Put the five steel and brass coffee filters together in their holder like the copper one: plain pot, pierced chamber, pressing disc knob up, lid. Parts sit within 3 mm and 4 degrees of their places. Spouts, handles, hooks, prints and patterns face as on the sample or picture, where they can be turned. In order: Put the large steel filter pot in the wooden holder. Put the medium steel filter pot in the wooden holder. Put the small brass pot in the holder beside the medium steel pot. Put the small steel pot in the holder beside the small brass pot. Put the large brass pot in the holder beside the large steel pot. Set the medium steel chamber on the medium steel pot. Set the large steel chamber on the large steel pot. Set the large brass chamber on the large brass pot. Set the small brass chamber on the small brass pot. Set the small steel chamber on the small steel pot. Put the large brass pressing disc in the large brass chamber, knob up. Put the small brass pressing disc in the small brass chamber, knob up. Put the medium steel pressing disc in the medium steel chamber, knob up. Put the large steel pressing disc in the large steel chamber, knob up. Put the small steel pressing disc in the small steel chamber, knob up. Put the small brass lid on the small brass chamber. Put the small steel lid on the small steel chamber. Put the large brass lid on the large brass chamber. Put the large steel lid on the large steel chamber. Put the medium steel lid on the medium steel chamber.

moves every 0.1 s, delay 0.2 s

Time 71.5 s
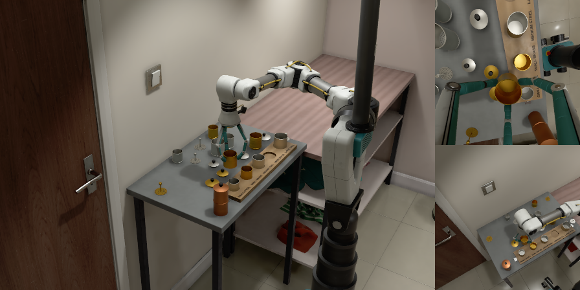C530 R520770706504600497528496404048t500471698i527516699m474516699e589710764

R551494550500503497500e566497520
R551495550500503497500e567498516
R551498550499503497500e569498512
R551501550
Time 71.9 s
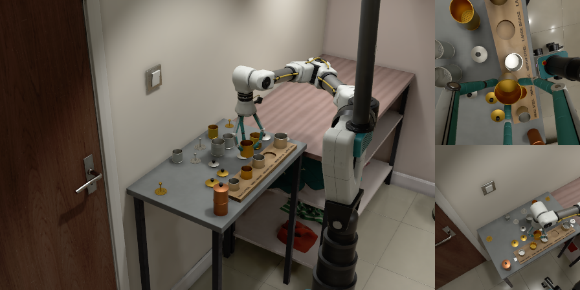C530 R537769723506600496525495403048t500471698i527516699m474516699e611710771

R549510547499502498500
R544522542500502498500
R534532532500502498500
R520537519
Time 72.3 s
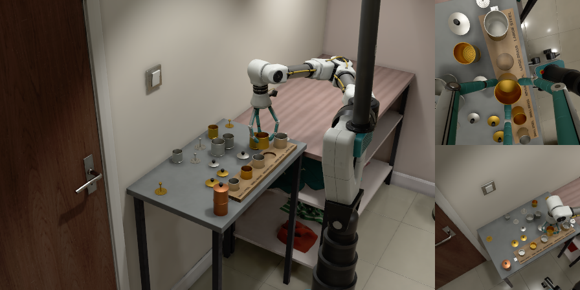C530 R553772739508600494522493403048t500471698i527516699m474516699e633711773

R509531508
R503519501
hold
Rt500522494i469481488m529482489
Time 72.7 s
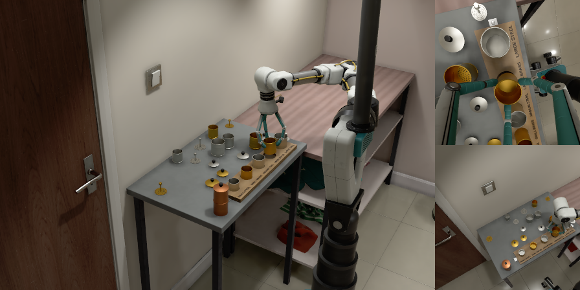C530 R558782745509599494521492403048t500471698i527516699m474516699e640715773

hold
hold
R500500499
R500502499t500523494i468480488m531481488
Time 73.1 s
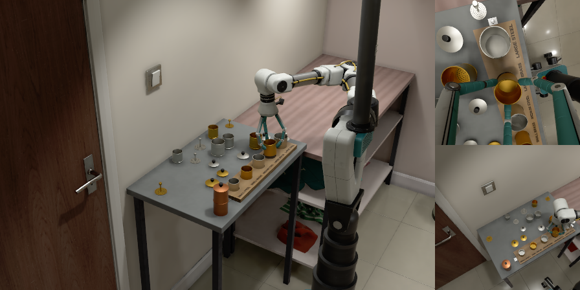C530 R558783745509599495521493403048t500471698i527516699m474516699e640715773

R500504499499500500500
R500506499
R500506499
R499506499
R498505500t500522494i469480488m530482489
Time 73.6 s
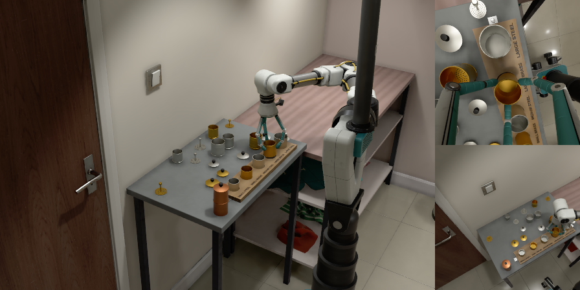C530 R558785745509599494521492403048t500470698i527516699m474516699e640715773

R498504500501500501500
R500502498502500503500
R503502497504500506500
R505502496505500508500
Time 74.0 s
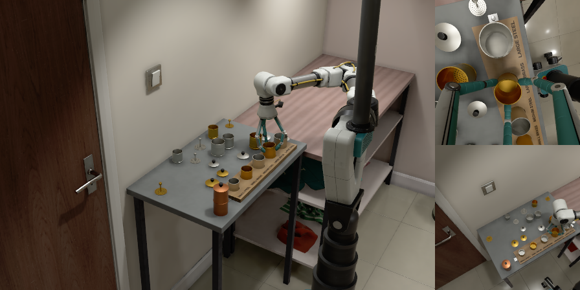C530 R558787745509599494521492403048t500471698i527516699m474516699e640716773

R505502496505500507500
hold
hold
hold
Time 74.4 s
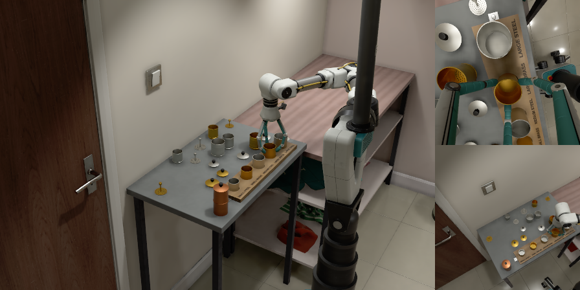C530 R559788745501600499522499402048t500470698i527516699m474516699e645716772

Rt500523494i468479487m531481488
hold
Rt500515497i478486494m521488494
Rt500504499i495497499m505497499
Rt500499500i500501500m499500500
Rt500499500i501501500m499501500
Rt500499500i501501500m499501500
Rt500498500i502501500m498501500
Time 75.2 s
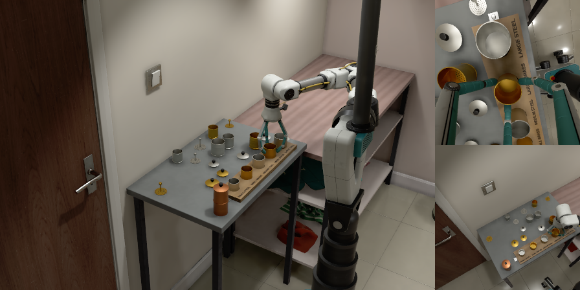C530 R559788744501600499521499402052t500468698i529517699m472517699e646716772

Rt500493500i506503500m494503500
Rt500486501i511506500m489506501
Rm490505501
hold
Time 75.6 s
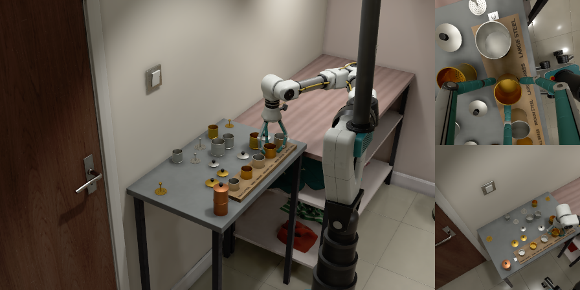C530 R559788744501600499521499402067t500460699i535520699m466520699e646716772

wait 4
R501494498
R501483498
R496473501500502500500
R481469509500507500500e484490502
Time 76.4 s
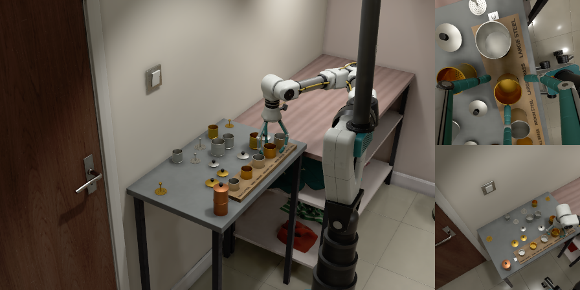C530 R559787744501600499522499402080t500454699i540524699m460523700e646716772

R464472518500512500500e470492504
R448480525500517500500e457495504
R441488529500520500500e449500502
R437494531501522500500e447501500
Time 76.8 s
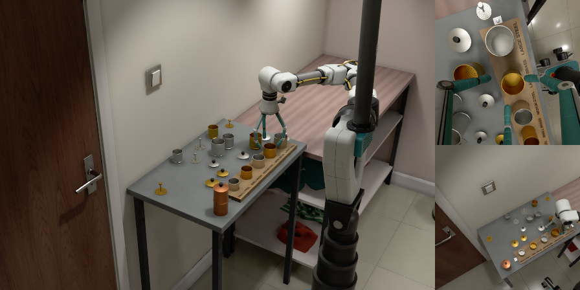C530 R552778748500600499513499401080t500454699i540524699m460523700e637713773

R437497532501522501500
R438500532502522501500
R443503529502520501500
R454509523502517501500
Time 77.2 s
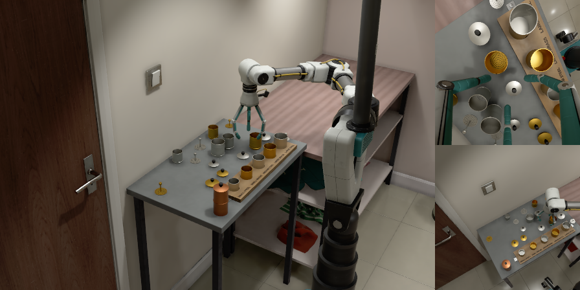C530 R531777759501600499489499401080t500454699i540524699m460523700e619714772

R468513515501512501500
R483511508
hold
hold
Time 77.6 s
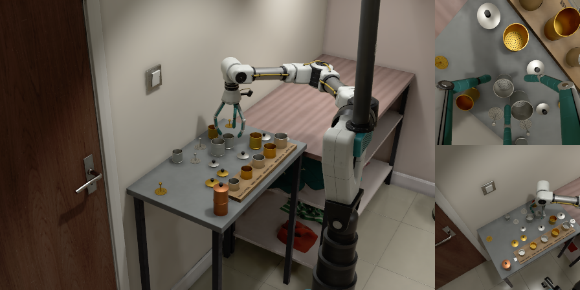C530 R516780766501600500471500404080t500454699i540524699m460523700e607716770

hold
R500511499t500501500i499499500m501499500
R500522499t500507500i494496500m506497500
R501525499t500512500i490494500m510494500
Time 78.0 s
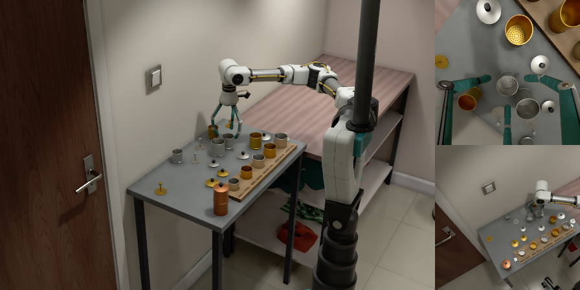C530 R515781767500600500470500405080t500454699i540524699m460523700e607716770

R501517498t500512500i490494500m511494500
R500507498t500512500i490494500m510494500
Rt500505499i494496499m507496499
Rt500518495i478487493m522487493
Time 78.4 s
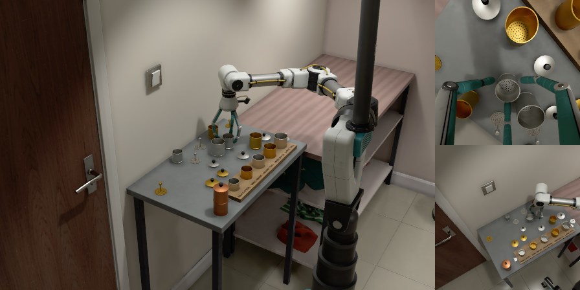C530 R515788767500600500470500405056t500466699i530518699m471517700e607719770

Rt500529490i464479486m536479485
R501499499t500534488i459476482m541476481
Ri458475481m542476481
hold
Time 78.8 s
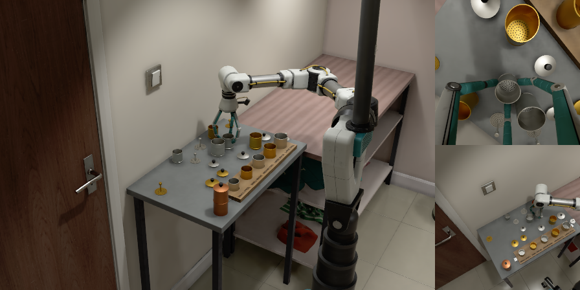C530 R515789767500600500470500405044t500472698i525515698m475514699e607719770

Rt500531490
R501492498i459474482m541476482e500494501
R501482498
R503468494
R508455487500500499500
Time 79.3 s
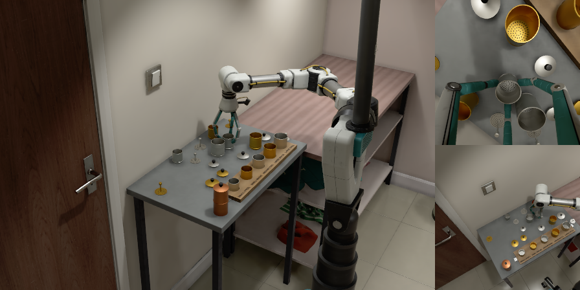C530 R515788767500600500470500405044t500473698i525516698m476515699e608718770

R516453476499500498500t500530490i460475482m540476482
R525460463498500497500
R532471454497500497500
R536481447497500496500e519492504
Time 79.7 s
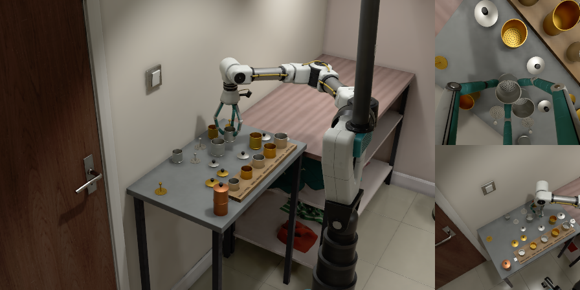C530 R518775763501600500470500405044t500473697i525516698m476515699e609713771

R538487445497500496500
R538491444497500496500t500531490i460474482
R538495444497500496500
R537498445496500496500
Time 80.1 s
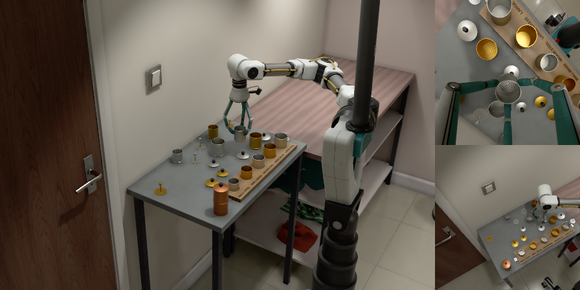C530 R530769746504600497470498405044t500473697i525516698m476515699e615710772

R533503452
R525510463497500497500
R516512476
R508509487
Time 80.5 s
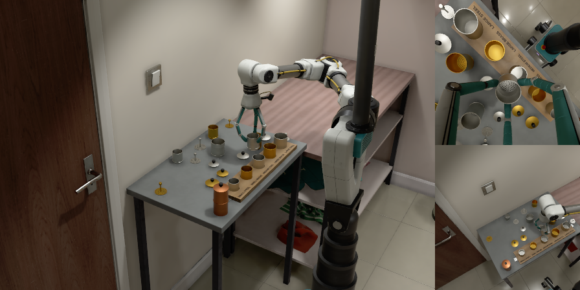C530 R542769729508600494470497405044t500473698i525515698m476515699e618711773

hold
hold
R501499498t500530491m540477482
hold
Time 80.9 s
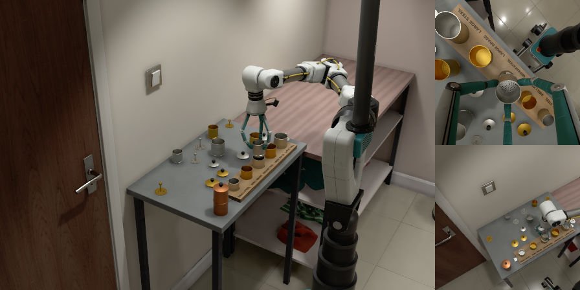C530 R545772725509599493470496405044t500473698i525515698m476515699e618712773

hold
R500501499
R500503499
R500505499
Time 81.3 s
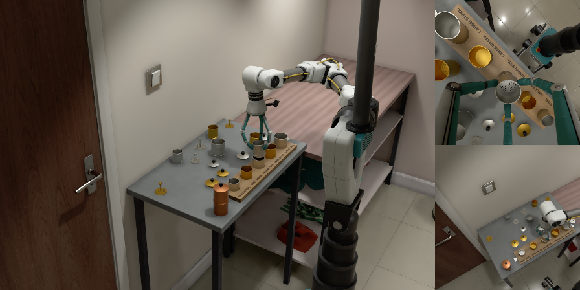C530 R545772725509599492470496405044t500473698i525515698m476515699e618712773

R500506498t500529491i461475483m539477483
R499506499
R498504500
R499503499501500503500e506499500
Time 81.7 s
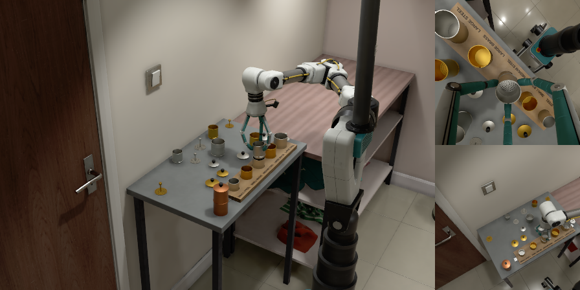C530 R545774725509599492470496405044t500473698i526515698m476515699e618713773

R502502497504500506500
R505504496505500508500
R505505496505500507500
R504507497503500505500
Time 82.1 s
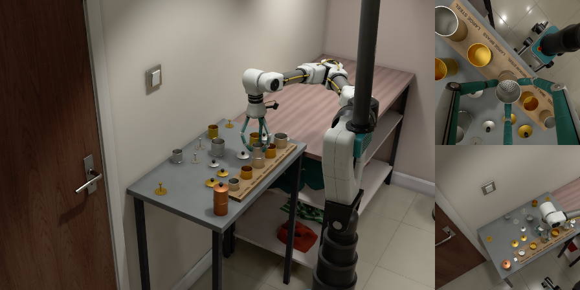C530 R545775725506600494470496405044t500473698i526515698m477515699e621713773

R503507497502500503500
Ri459475482m538476483
hold
hold
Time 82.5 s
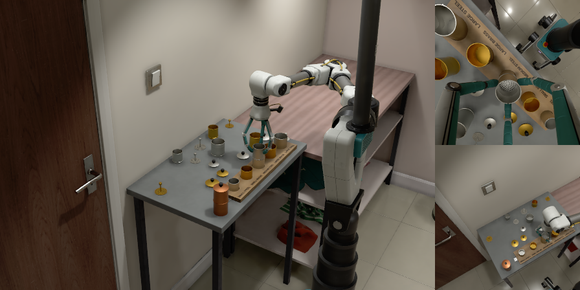C530 R545776724500600498470498405044t500472698i526515698m477515698e623714773

R501502499t500523493i469481488m530482488
R501501499t500508498i489493497m510494497
R501500499t500499500i501500500m500501500
R501497499t500499500i501500500m499501500
R501488499t500498500i501501500m499501500
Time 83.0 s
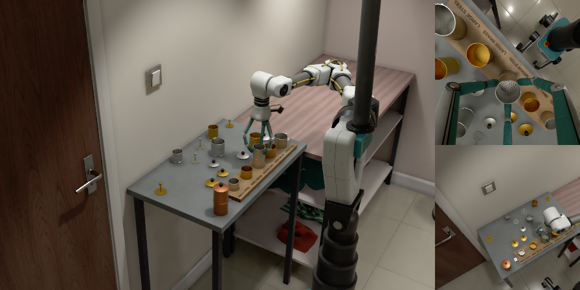C530 R545776724499600498470498405045t500472698i526515698m476515699e623714773

R500476499t500498500i501501500m499500500
R493464503t500494500i505502500m494503500
R484461509t500488501i510505500m488506500
R470473519t500483502i514508501m485508501
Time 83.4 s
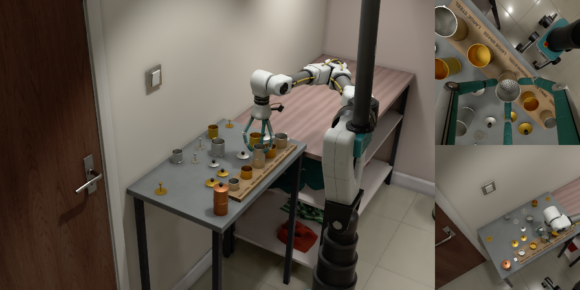C530 R546772724499600498470498405051t500469698i529517699m474516699e623711773

R458490527501500500500t500486502i511507501m488507501
R450506532e473502496
R448514534m497501500
R448518534502500500500
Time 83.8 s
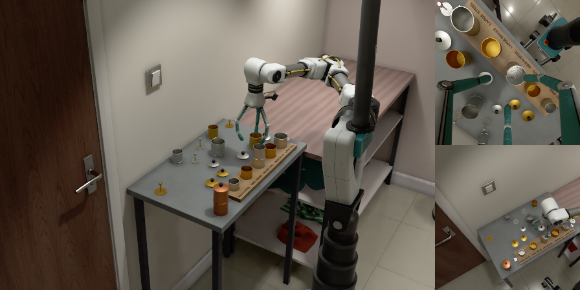C530 R535765731499600498470498405085t500451700i543524700m458525700e615710772

R449520534
R450521533
R452521531
R461520525
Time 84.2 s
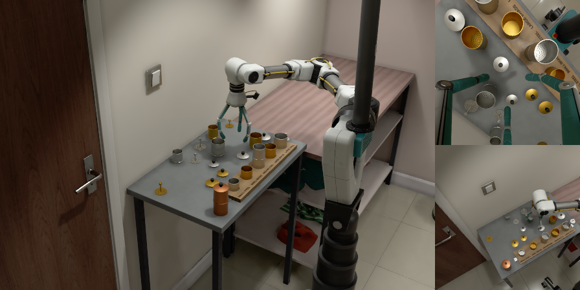C530 R518771743500600499470499405088t500450700i543525700m456525700e603712769

R471519519
R483513510
hold
R498500500
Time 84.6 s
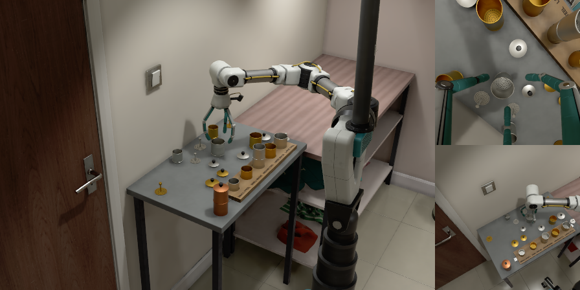C530 R505778751501600499470499405088t500450700i543525700m456525700e595715766

R501499499501501500500
R501499499
hold
hold
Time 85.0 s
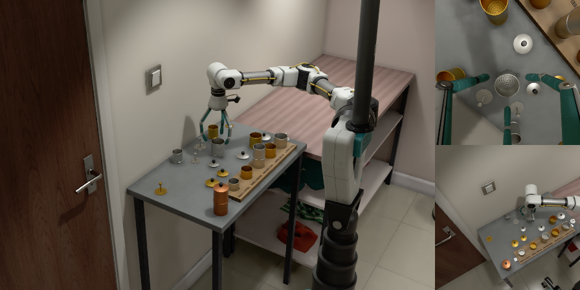C530 R504779752500600500470500405088t500450700i543525700m456525700e595715766

R500511499t500505500i495497500m505497500
R500522499t500511500i490494500m510495500e502508500
R501525499t500512500i490494500m510494500
R501517498t500512500i490494500m511494500
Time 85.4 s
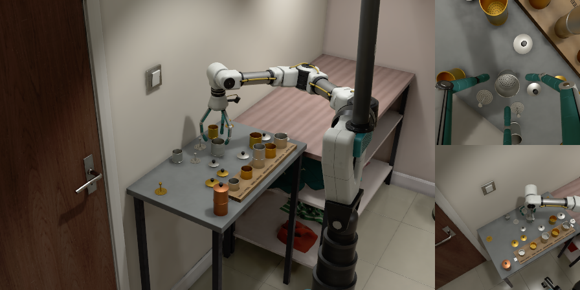C530 R504780752500600500469500405082t500452700i541524700m459524700e595716766

R501507498t500505499i495497499m505497499
R500502498t500518496i479488495m521488495
Rt500504500i497498500m501500500
Rt500511498i487493497m514492497
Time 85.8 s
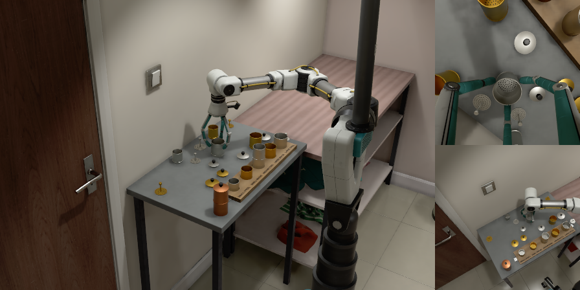C530 R504786752500600500469500405057t500465700i530517699m470518699e595718766

Rt500525493i470483490m531481490
Rt500535488i457475482m543474482
Rt500531490i461477485m539476484
Rt500527492i465479487m536477486
R501493499t500524493i468480488m532478488
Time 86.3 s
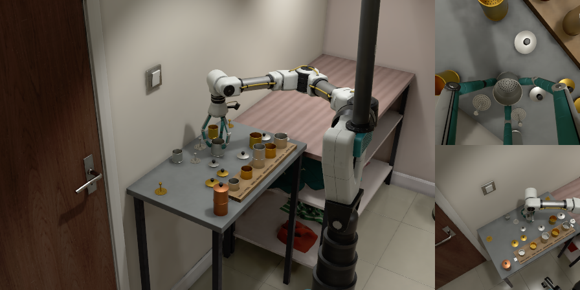C530 R504787752500600500469500405052t500469698i527517699m472518699e595718766

R502481499t500523494i469481489m531479489
R511468501i470482489
R525459503500500500500t500523494
R542459506499500499500
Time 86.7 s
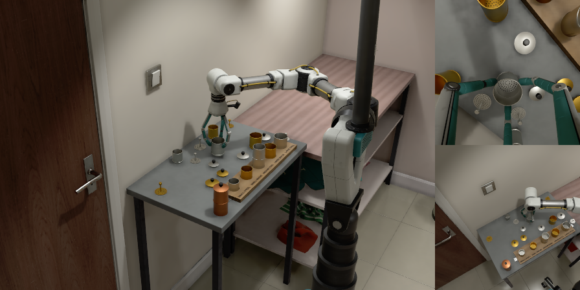C530 R505782752500600500469500405052t500469698i527517699m471518699e596716766

R555465509499500498500
R562472511498500497500
R566479511498500497500e559490512
R567482512498500497500
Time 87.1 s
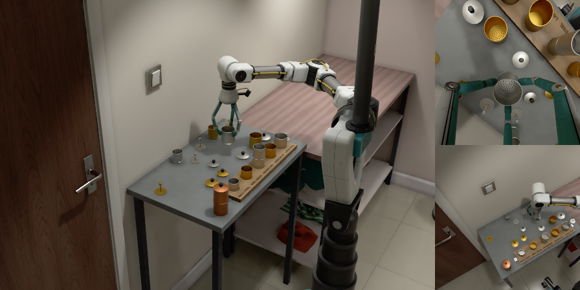C530 R520771755501600499469500405052t500469698i527517699m471518699e609712771

R568484512498500497500
R569485511498500497500
R569487511498500497500
R569490511498500496500
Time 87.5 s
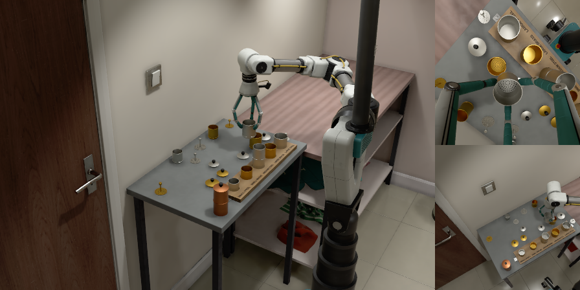C530 R543766760504600497469498405052t500469698i527517699m471518699e630709773

R567493511
R558500510499500497500
R543511507499500498500
R526515503499500498500
